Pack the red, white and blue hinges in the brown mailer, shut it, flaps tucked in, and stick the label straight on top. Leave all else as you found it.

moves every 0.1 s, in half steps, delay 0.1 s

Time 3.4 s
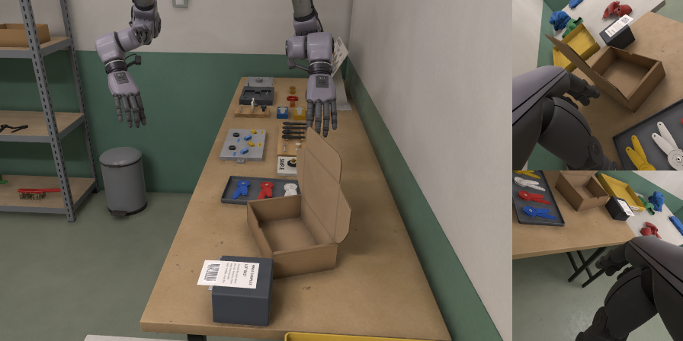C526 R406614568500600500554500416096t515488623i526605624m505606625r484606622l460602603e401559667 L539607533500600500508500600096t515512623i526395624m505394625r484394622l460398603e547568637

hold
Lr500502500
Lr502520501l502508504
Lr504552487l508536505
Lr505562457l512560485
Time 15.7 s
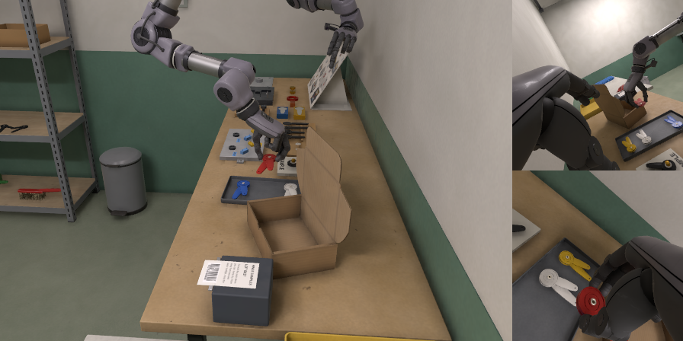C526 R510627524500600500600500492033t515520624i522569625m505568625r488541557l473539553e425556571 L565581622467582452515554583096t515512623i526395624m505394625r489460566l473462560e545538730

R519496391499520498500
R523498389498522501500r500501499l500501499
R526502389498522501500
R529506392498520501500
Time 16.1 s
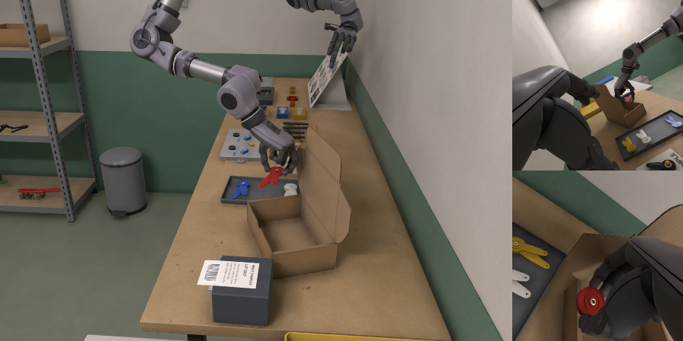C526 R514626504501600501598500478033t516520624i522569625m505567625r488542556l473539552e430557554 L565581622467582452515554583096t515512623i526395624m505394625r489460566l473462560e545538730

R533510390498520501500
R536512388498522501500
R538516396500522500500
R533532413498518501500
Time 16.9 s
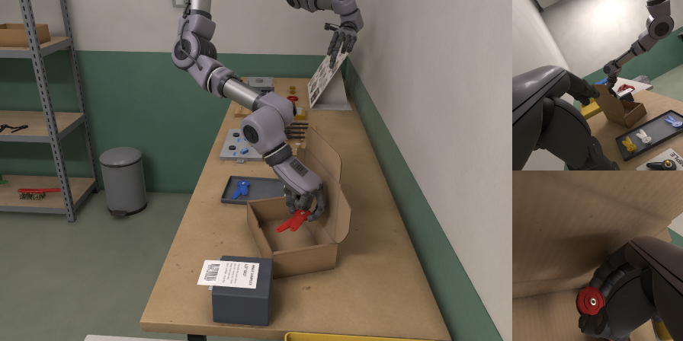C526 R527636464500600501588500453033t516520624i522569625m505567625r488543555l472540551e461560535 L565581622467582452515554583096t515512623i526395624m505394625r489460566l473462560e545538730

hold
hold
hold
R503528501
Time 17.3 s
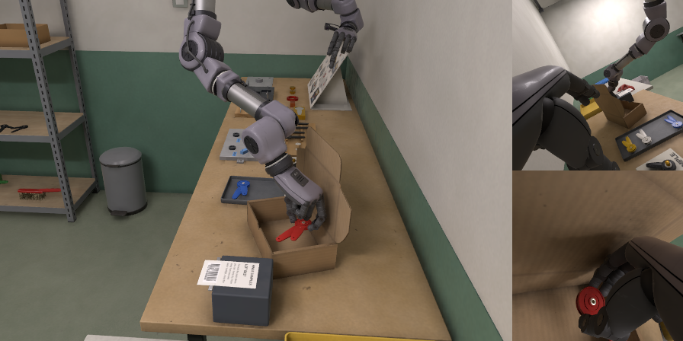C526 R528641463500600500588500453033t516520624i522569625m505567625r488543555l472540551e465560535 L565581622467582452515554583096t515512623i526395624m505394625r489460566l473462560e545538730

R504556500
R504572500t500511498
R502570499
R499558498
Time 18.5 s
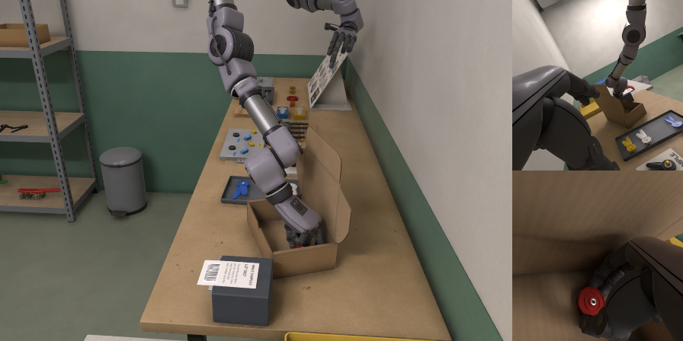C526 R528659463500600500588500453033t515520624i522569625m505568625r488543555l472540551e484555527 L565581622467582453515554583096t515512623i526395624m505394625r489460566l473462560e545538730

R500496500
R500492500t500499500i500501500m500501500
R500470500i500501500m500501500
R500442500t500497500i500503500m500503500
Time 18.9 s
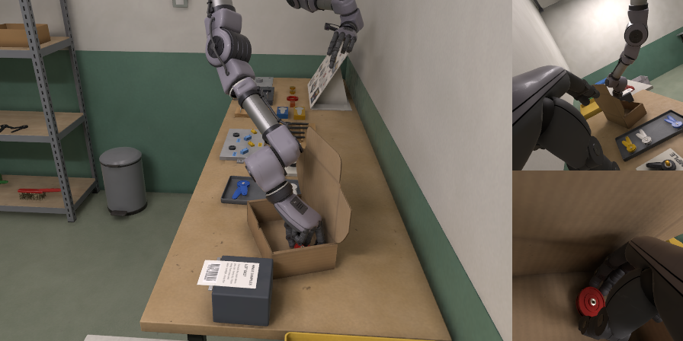C526 R528658463500600500588500453037t515518625i523571626m505569625r488543555l472540551e482556529 L565581622467582453515554583096t515512623i526395624m505394625r489460566l473462560e545538730

R496416502t500494500i501508500m500508500r500499503l500499502
R494400505t500494500i501509500m500510500r500497506l500499504
R478408527499494498500t500496500m500508500r500497507l500499505
R458436558500484500500t500499500r500498506l500499505
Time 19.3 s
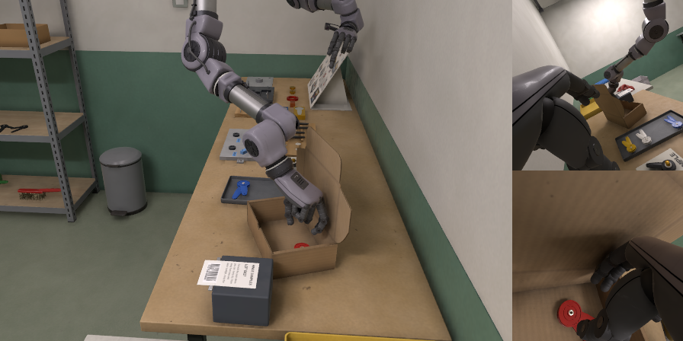C526 R527640464500600500588500453050t515513625i523579626m505578625r488541559l473539554e466560535 L565581622467582453515554583096t515512623i526395624m505394625r489460566l473462560e545538730

R444468583502478499500t500501500r500500505l500499504
R442490596502476499500l500499503
R450502603502476499500
R457504608502474499500r500500501l500500501
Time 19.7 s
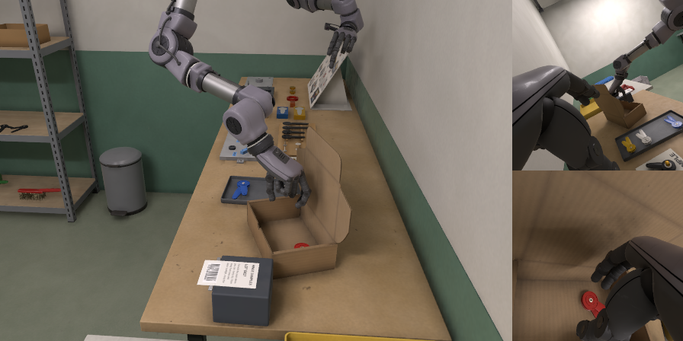C526 R516634481500600499594500467052t515513625i524580626m505580625r489540565l473538559e444559543 L565581622467582453515554583096t515512623i526395624m505394625r489460566l473462560e545538730

R468504612502474499500
R479506610502474499500
R490506614502476499500
R497504615502476499500
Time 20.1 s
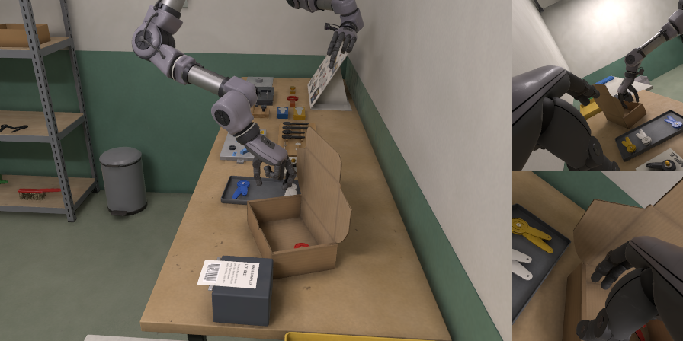C526 R510635503500600499599500484052t515513625i524580626m505580625r489540566l473538559e431557554 L565581622467582453515554583096t515512623i526395624m505394625r489460566l473462560e545538730

R500504613500476500500
R506504614500474500500
R519504610503474501500
R538504602503472501500
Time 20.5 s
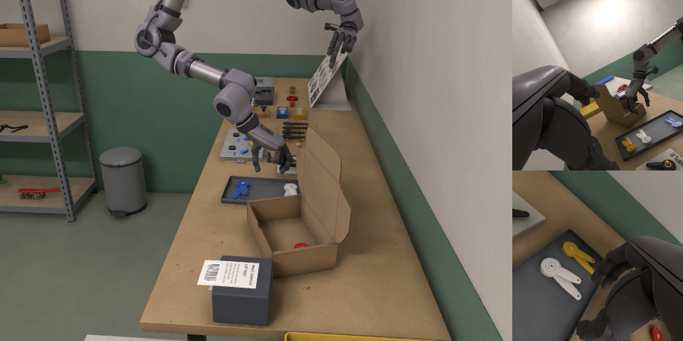C526 R510636527500600499600500502052t515513625i524580626m505580625r489540566l473538559e428558570 L565581622467582453515554583096t515512623i526395624m505394625r489460566l473462560e545538730

R566510578502472499500
R584520544500476500500
R574544516500484500500
R543570505502492499500
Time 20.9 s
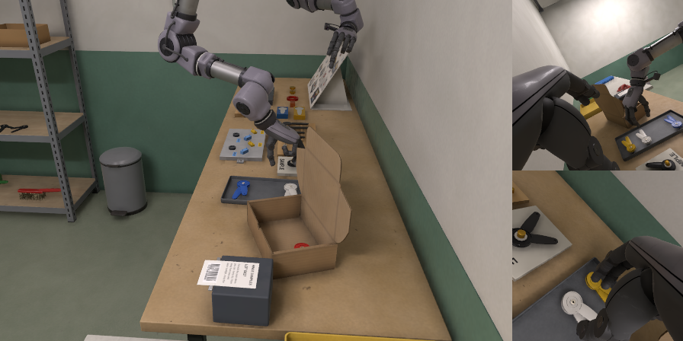C526 R523639541500600499598500519052t515513625i524580626m505580625r489540566l473538559e441563584 L565581622467582453515554583096t515512623i526395624m505394625r489460566l473462560e545538730

R512578501
R504566498500500500500
R502540499
hold
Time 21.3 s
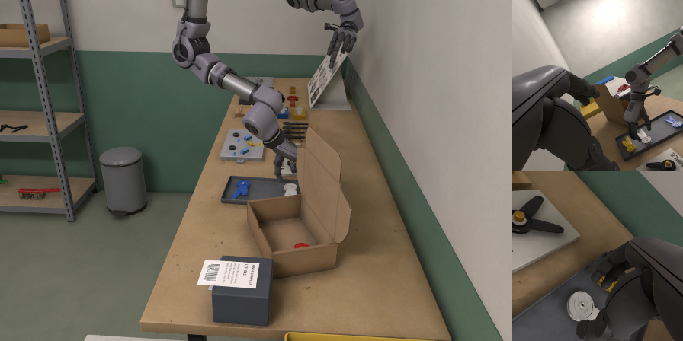C526 R527653541500600500598500521052t515513625i524580626m505580625r489540566l473538559e452566582 L565581622467582453515554583096t515512623i526395624m505394625r489460566l473462560e545538730

hold
hold
R501522502t500501500i500499500m500499500
R503540505t500505500i500495500m500495500
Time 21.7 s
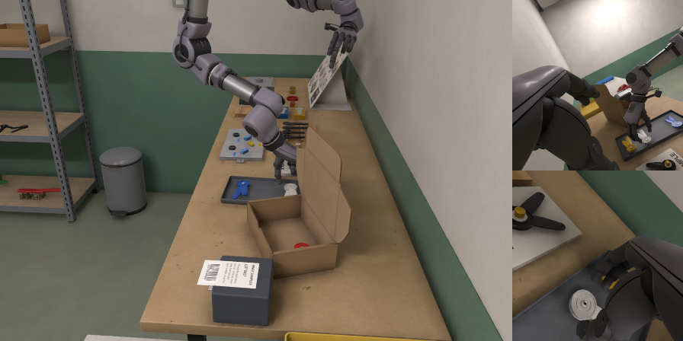C526 R527654541500600500598500521052t515513625i524580626m505580625r489540566l473538559e452567582 L565581622467582453515554583096t515512623i526395624m505394625r489460566l473462560e545538730

R503532505
Rt500505500i500495500m500495500
Rt500505500i499494500m500495500
Rm500495500
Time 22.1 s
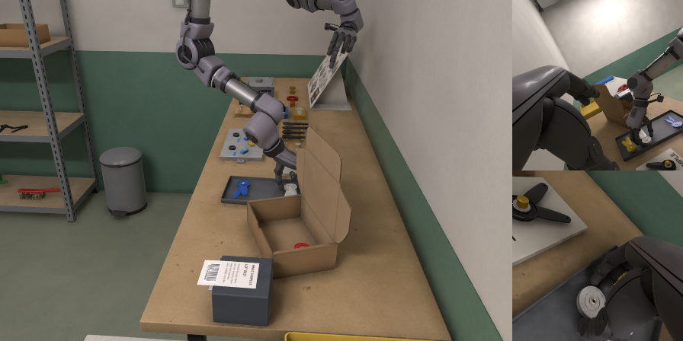C526 R527659541500600500598500521043t515517625i523575626m505575625r489540566l473538559e455567581 L565581622467582453515554583096t515512623i526395624m505394625r489460566l473462560e545538730

Rt500505500i499494500m500495500
Rt500505500i499494500m500495500
Rt500506500i499494500m500495500
Rt500502500i500498500m500495500
Rt501506499i500497499m500499499
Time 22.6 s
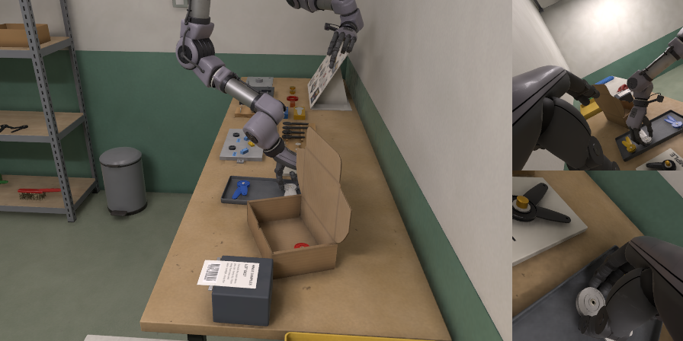C526 R527659541500600500598500521035t515519625i522569626m505568626r489540566l473538559e455567581 L565581622467582452515554583096t515512623i526395624m505394625r489460566l473462560e545538730

R498502501t501511498i500495499m500497499r500500498l500500498
R498496501t501514497i500494498m500497498r500500497
R500472500m500496498l500500497
R500442500i499493498m500494498r500500497
R499416498r500500497l500500498
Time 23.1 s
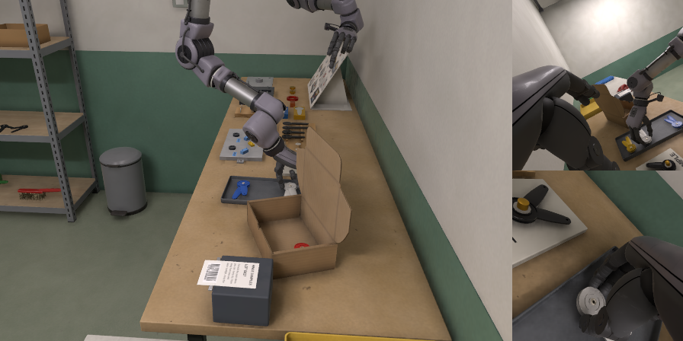C526 R527657542500600500598500521033t515521624i522569625m505569625r489540563l473538557e454567581 L565581622467582453515554583096t515512623i526395624m505394625r489460566l473462560e545538730

R496402497l500500498
R486398487500502500500r500500497l500500498
R471406475500506500500
R447438455501512502500r500501497l500501498
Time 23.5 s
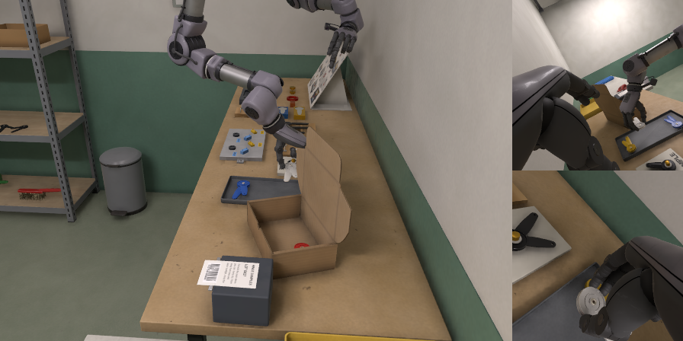C526 R526638541500600500598500521033t515520624i522569625m505568625r489540560l473538555e447565585 L565581622467582453515554583096t515512623i526395624m505394625r489460566l473462560e545538730

R434470438501518502500
R431490419500522500500
R441498409500524500500t501512498r500501499l500501498
R458502402500524500500
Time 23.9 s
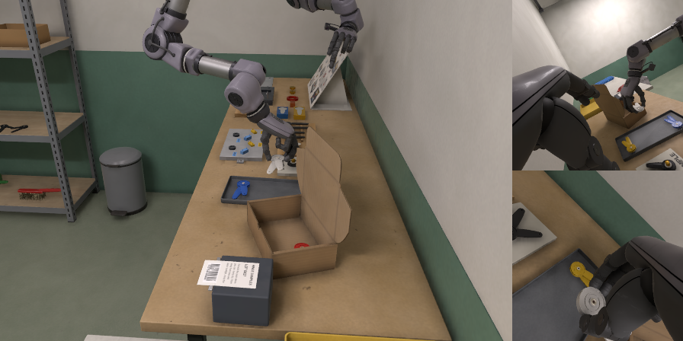C526 R514630529500600500600500510033t515520624i522569625m505568625r488541557l473539553e430559573 L565581622467582452515554583096t515512623i526395624m505394625r489460566l473462560e545538730

R472502395500526500500
R488500391499528498500r500501499l500501499
R503500393499528498500
R518500396500528500500
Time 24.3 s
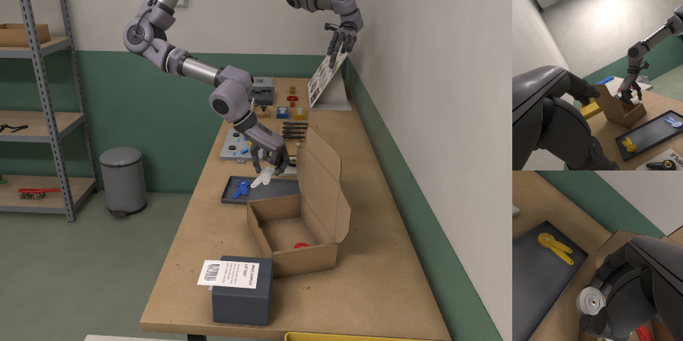C526 R508630508500600500600500491033t515520624i522569625m505568625r488542556l472540551e425554555 L565581622467582452515554583096t515512623i526395624m505394625r489460566l473462560e545538730

R531500400498526501500
R549500404498524501500
R558502416498520501500
R557520432498516501500
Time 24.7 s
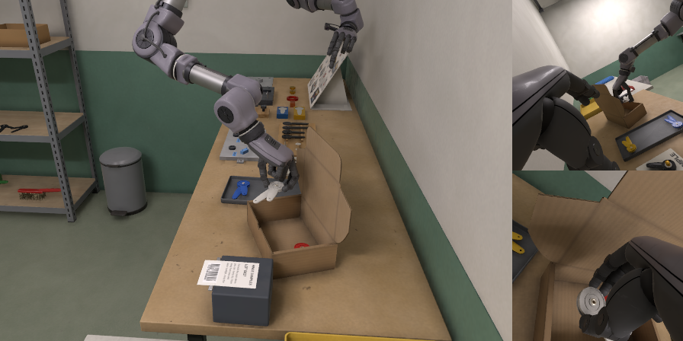C526 R514630487500600500596500473033t515520624i522569625m505568625r488543556l472540550e435556545 L565581622467582452515554583096t515512623i526395624m505394625r489460566l473462560e545538730

R546540449498512501500
R529552474
R513548491498504501500
R503530501
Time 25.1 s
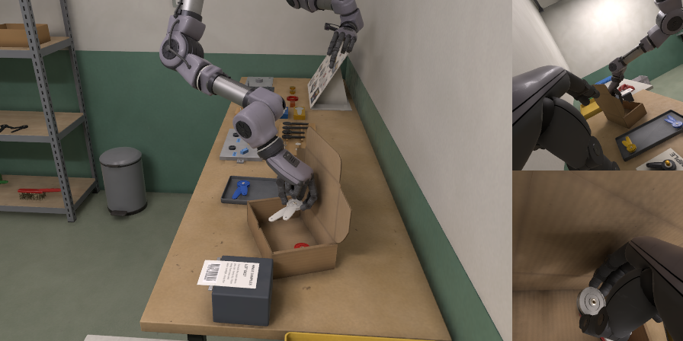C526 R524636476500600500594500465033t515520624i522569625m505568625r488543556l472540550e452561541 L565581622467582452515554583096t515512623i526395624m505394625r489460566l473462560e545538730

R499514503500500500500
hold
hold
R502528499
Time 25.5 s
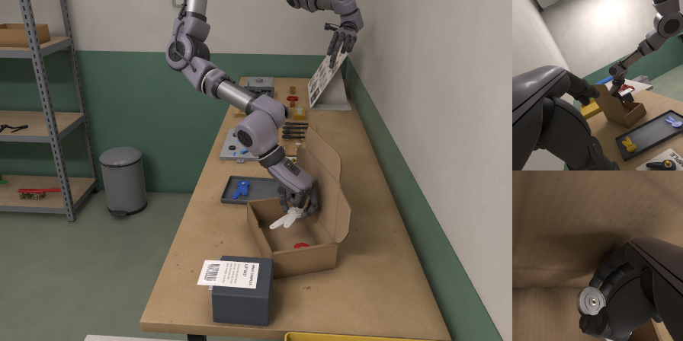C526 R524640476500600500593500464033t515520624i522569625m505568625r488543556l472540550e455562542 L565581622467582452515554583096t515512623i526395624m505394625r489460566l473462560e545538730

R502556499
R503572501
R500568500
R500556500
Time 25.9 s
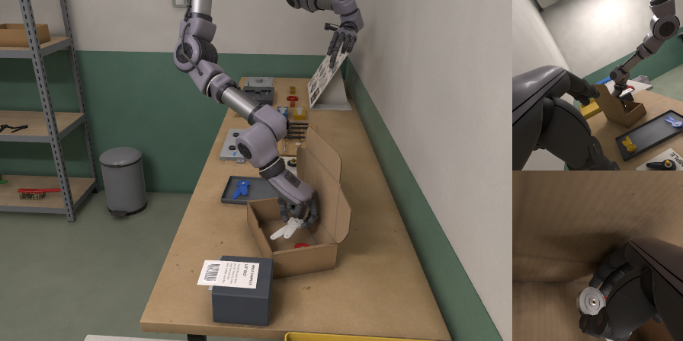C526 R525650476500600501593500464033t515520624i522569625m505568625r488543556l472540550e461562541 L565581622467582453515554583096t515512623i526395624m505394625r489460566l473462560e545538730

R500542500
R500522500
hold
R500502500
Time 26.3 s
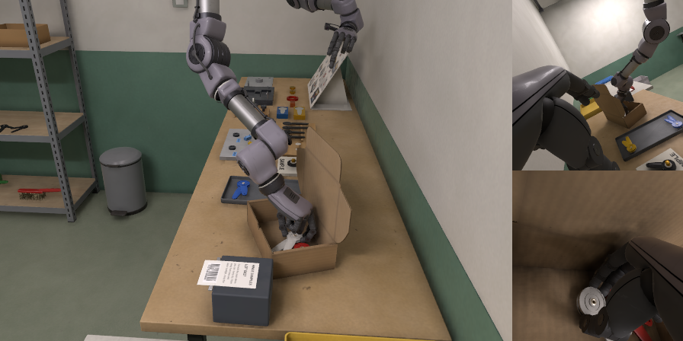C526 R525659476500600500593500464033t515520624i522569625m505568625r488543556l472540550e469562539 L565581622467582453515554583096t515512623i526395624m505394625r489460566l473462560e545538730

hold
hold
R500498500t501509499i500495499m500495499
Rt500503500i500498500m500498500
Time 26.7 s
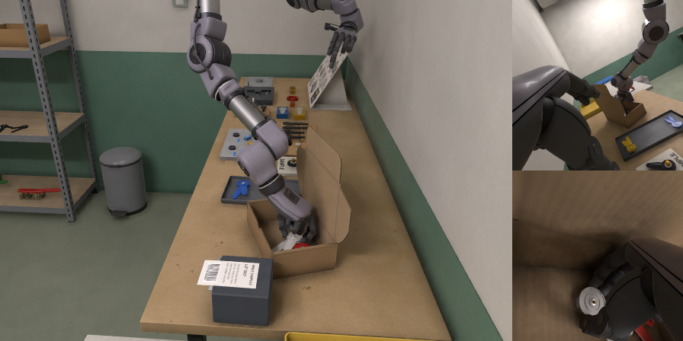C526 R525659476500600500593500464033t515520624i522569625m505568625r488543556l472540550e469562539 L565581622467582453515554583096t515512623i526395624m505394625r489460566l473462560e545538730

R499496498t500499500i500501500m500501500
R499492498
R500466500i500501500m500501500
R500436500t500499500i500501500m500501500
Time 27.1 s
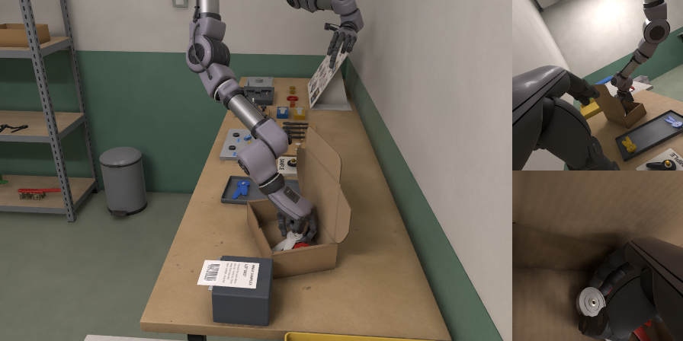C526 R525657476500600500593500464036t515518625i523570625m505569626r488543556l472540550e469562539 L565581622467582453515554583096t515512623i526395624m505394625r489460566l473462560e545538730

R498408501t500497500i500503500m500503500
R493398508500498500500t500494500i501508500m500509500r500499503l500499503
R478410532500492500500t500493500i501509500m500510500r500498506l501498505
R462430556500486500500t500496500r500497507l501497506
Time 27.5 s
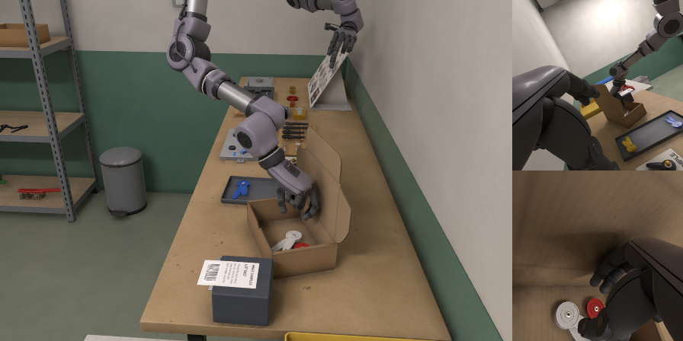C526 R524639477500600500594500465046t514515625i523575626m505575626r488542557l472540552e455562542 L565581622467582453515554583096t515512623i526395624m505394625r489460566l473462560e545538730

R447458580500482500500t501500500r500499506l500498505
R442478591502480499500r500500504l500500504
R441490599502478499500r500500503
R443494602502478499500l500500502
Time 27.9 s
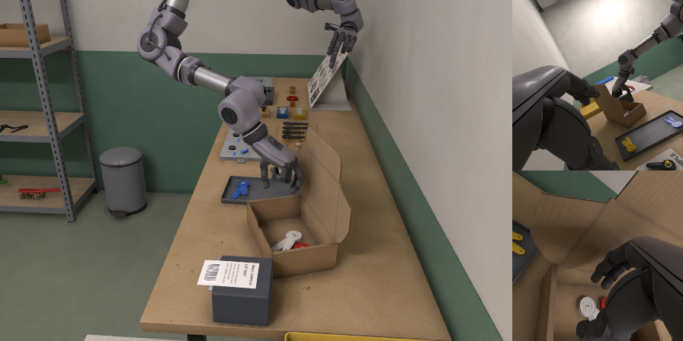C526 R513631493500600499597500477052t515513625i523580626m505580626r489540565l473538558e435557548 L565581622467582453515554583096t515512623i526395624m505394625r489460566l473462560e545538730

R449500601502478499500
R452504602502480499500
R454506603502480499500
R457510608502478499500
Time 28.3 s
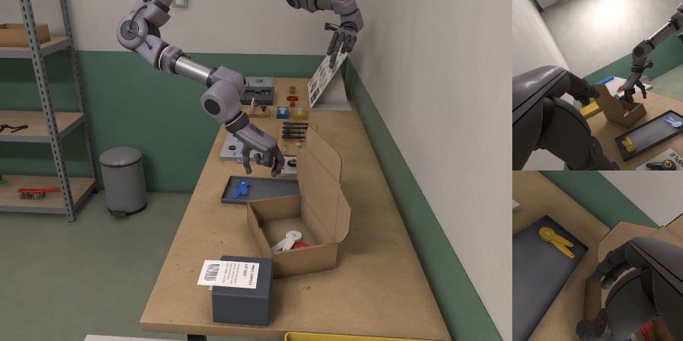C526 R504631511500600499600500490052t515513625i523580626m505580626r489540566l473537560e420551557 L565581622467582453515554583096t515512623i526395624m505394625r489460566l473462560e545538730

R462514608500478500500
R467518605501480502500
R469530604503480501500
R476544592502482499500
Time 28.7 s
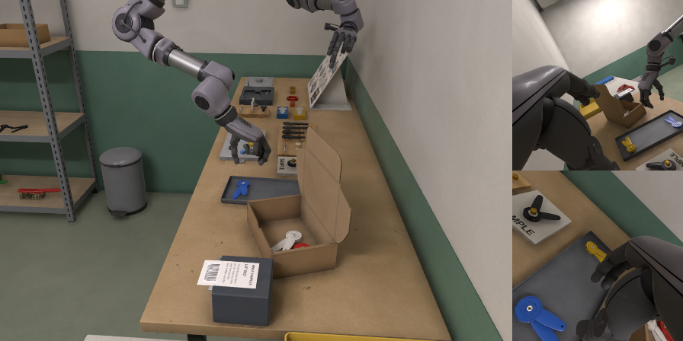C526 R495633533500600499600500505052t515513625i523580626m505580626r489540566l473537560e413547572 L565581622467582453515554583096t515512623i526395624m505394625r489460566l473462560e545538730

R483566563502488499500
R492580536500494500500
R498574510
R501558502
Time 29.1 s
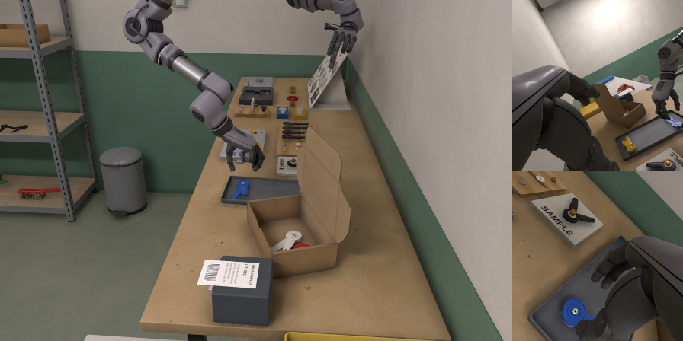C526 R491648547500600500599500514052t515513625i523580626m505580626r489540566l473537560e418550583 L565581622467582453515554583096t515512623i526395624m505394625r489460566l473462560e545538730

R499534498
hold
hold
hold
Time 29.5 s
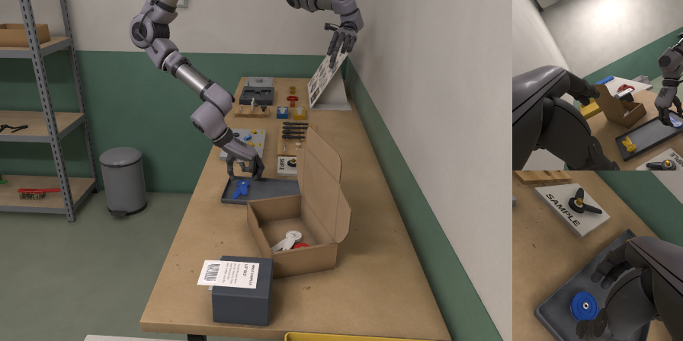C526 R491654547500600500599500514052t515513625i523580626m505580626r489540566l473537560e422553583 L565581622467582453515554583096t515512623i526395624m505394625r489460566l473462560e545538730

R500520500500498500500t500502500i500498500m500498500
R500538500500496500500t500505500i500495500m500494500
R502532499
Rt500505500i499495500m500494500
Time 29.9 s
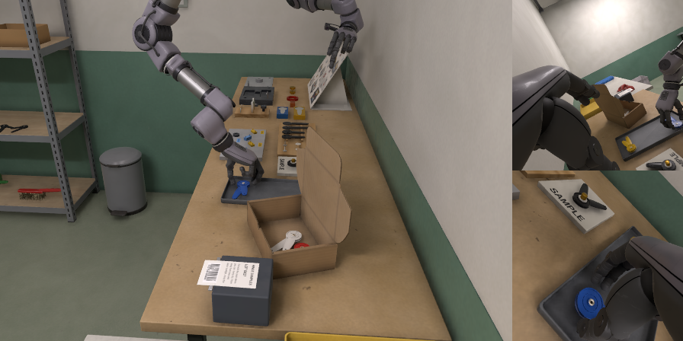C526 R491658547500600500599500516046t515516625i523577626m505577626r489540566l473537560e424555582 L565581622467582453515554583096t515512623i526395624m505394625r489460566l473462560e545538730

Rt499505500i499494500m500494500
Ri499494500m500494500
Rt499505500i499494500m500494500
Rt500505500i499494500m500494500
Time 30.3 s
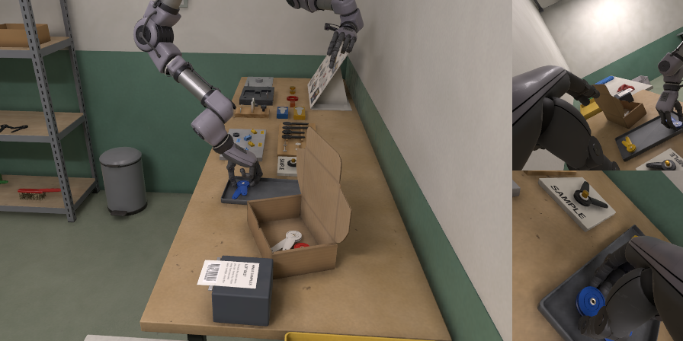C526 R491659546500600500599500516037t515518625i523571626m505570626r489540566l473537560e425555582 L565581622467582453515554583096t515512623i526395624m505394625r489460566l473462560e545538730

Rt500502500i500498500m500499500
Rt500507499i500497499m500498499l500500499
Rt501512498i500496499m500497498r500500497l500500498
R499502503t501513498i500495499m500495498l500500497
R499494503t501513497i499493498m500494498r500500497
R499468503r500500497l500500498
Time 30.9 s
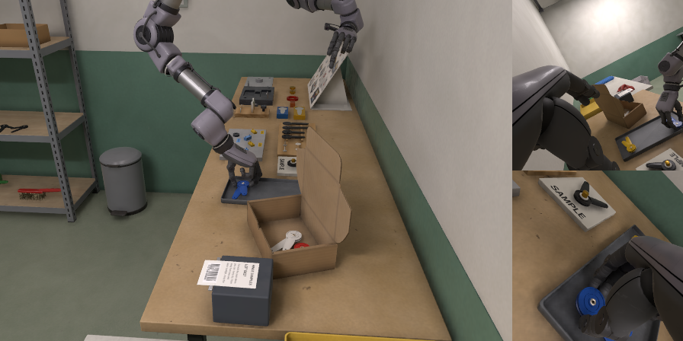C526 R491659546500600500599500516034t515520625i522569626m505568625r489540564l473537558e425555582 L565581622467582452515554583096t515512623i526395624m505394625r489460566l473462560e545538730

R500438500r500500497l500500498
R501410497t501512498l500500498
R503394492r500501497l500500498
R514400470500508500500
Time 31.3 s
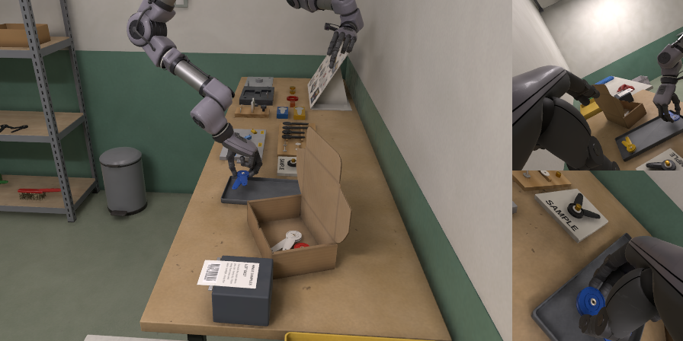C526 R491647547500600500599500516033t515520624i522568625m505568625r489540560l473537555e419551583 L565581622467582453515554583096t515512623i526395624m505394625r489460566l473462560e545538730

R528414445500514500500r500501497l500501498
R541448420502520499500
R550474402500524500500
R552494396500526500500r500501499l500501498
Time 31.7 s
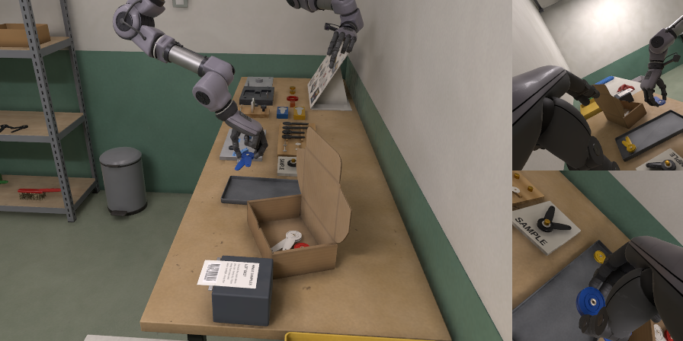C526 R495631539500600500600500509033t515520624i522568625m505567625r488541558l473538553e413547575 L565581622467582452515554583096t515512623i526395624m505394625r489460566l473462560e545538730

R555498394500526500500
R554500395500526500500
R554500395498526501500
R553500398498526501500r500501499l500501500
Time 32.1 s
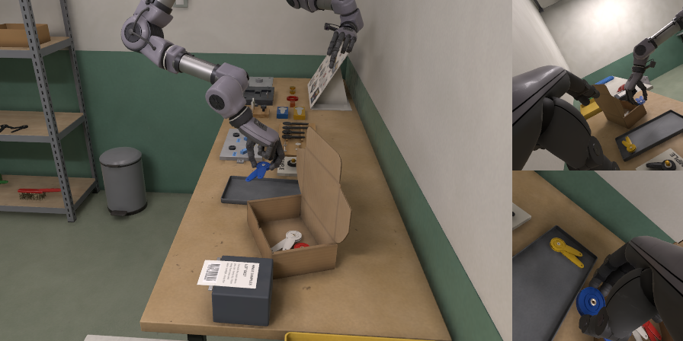C526 R507630516500600501599500489033t515520624i522568625m505567625r488542556l472539551e423554562 L565581622467582452515554583096t515512623i526395624m505394625r489460566l473462560e545538730

R551504399498524501500
R545520409497522499500
R538536426497518499500
R523550458500512500500
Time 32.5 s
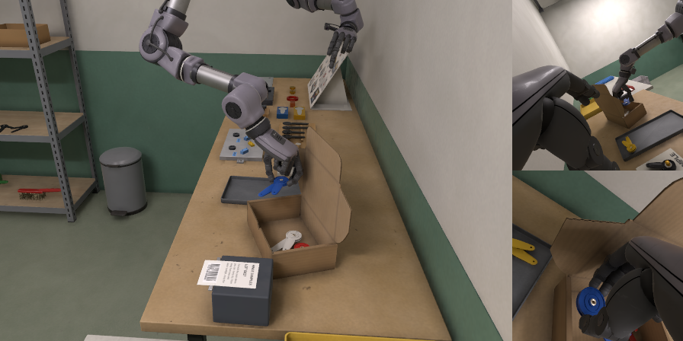C526 R518631495500600500596500472033t515520624i522568625m505567625r488543555l472540551e437560553 L565581621467582452515554583096t515512623i526395624m505394625r489460566l473462560e545538730

R510550481
R501534497498502501500
R498512501
hold
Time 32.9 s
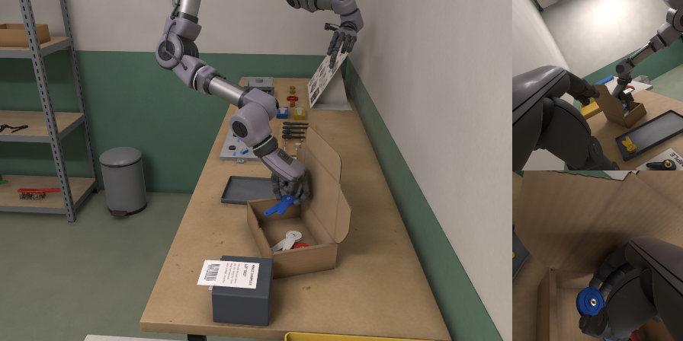C526 R521640490500600501594500467033t515520624i522568625m505567625r488543555l472540551e447563551 L565581622467582453515554583096t515512623i526395624m505394625r489460566l473462560e545538730

hold
R500530500
R502558499
R503574501
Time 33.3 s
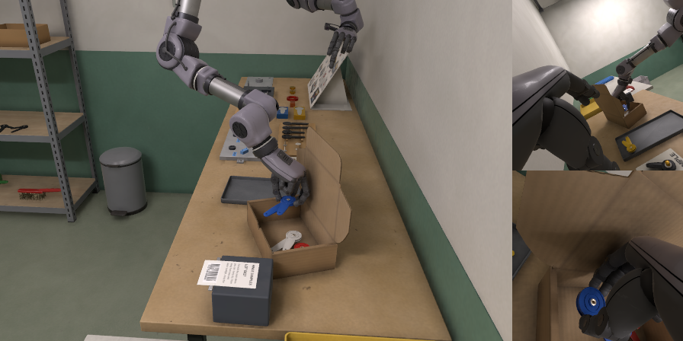C526 R521642490500600500594500467033t515520624i522568625m505567625r488543555l472540551e448563552 L565581622467582452515554583096t515512623i526395624m505394625r489460566l473462560e545538730

R502568499
R498556501
R498542501
R500524500
